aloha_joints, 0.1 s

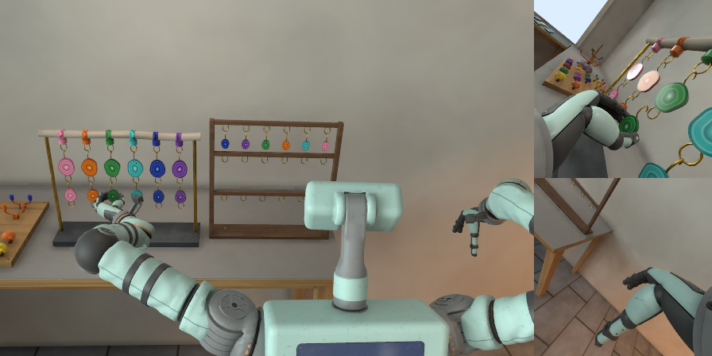R joints 80 147 -38 132 143 -68 43, 387 -357 1024, 0 0 -100, 100 0 0, 81, tips 13 -10 103, 18 89 104, 3 90 105. L joints 119 93 -124 92 15 -66 -126, 697 559 961, 100 0 0, 0 -100 0, 26, tips 13 -19 104, 18 -57 106, 3 -58 105. Torso joints 96. Base. Camera -585 250 1707, 88 -10 -47, -8 -100 6
[2.076, 1.618, -2.163, 1.610, 0.257, -1.151, -2.193, 0.33, 0.013, -0.019, 0.104, 0.018, -0.057, 0.106, 0.003, -0.058, 0.105, 1.400, 2.573, -0.657, 2.307, 2.502, -1.186, 0.742, 1.00, 0.013, -0.010, 0.103, 0.018, 0.089, 0.104, 0.003, 0.090, 0.105, 0.096, 0.000, 0.000, 0.000]

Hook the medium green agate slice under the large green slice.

[2.077, 1.618, -2.163, 1.611, 0.261, -1.154, -2.194, 0.14, 0.014, -0.033, 0.101, 0.017, -0.046, 0.103, 0.004, -0.052, 0.103, 1.400, 2.573, -0.657, 2.307, 2.502, -1.186, 0.742, 1.00, 0.013, -0.010, 0.103, 0.018, 0.089, 0.104, 0.003, 0.090, 0.105, 0.096, 0.000, 0.000, 0.000]
